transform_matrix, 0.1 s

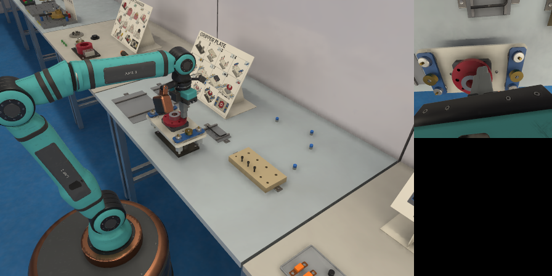R 434 56 986, 0 0 -100, 38 -92 0, 0. Base. Camera 110 -1021 1700, 29 75 -59, 93 -37 -1
matrix: 0.924 0.383 -0.003 0.434 0.383 -0.924 0.004 0.056 -0.001 -0.004 -1.000 0.986; gripper: 0.000
base: 0.000 0.000 0.000

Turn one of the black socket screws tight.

matrix: 0.638 0.770 0.003 0.434 0.770 -0.638 0.001 0.056 0.003 0.002 -1.000 0.989
